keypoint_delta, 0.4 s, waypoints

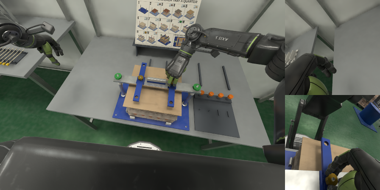R 163 461 347, 0 100 -1, -63 -1 -78, 16, tips 7 32 123, 25 58 124, 5 66 126, -9 41 57, -21 41 52. L -390 357 408, 0 100 0, 24 0 -97, 51, tips 15 -14 124, 24 -80 125, 6 -80 125, -10 -40 66, -21 -39 60. Base. Camera 1412, 0 86 51, 100 0 0

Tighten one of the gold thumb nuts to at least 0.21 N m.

R497498499489501493505501514t503502500i500500500m500498499r500501500l500501499 L508502499503499511498500488t500495500i500505500m500505500r500500500l500500499 B500500500
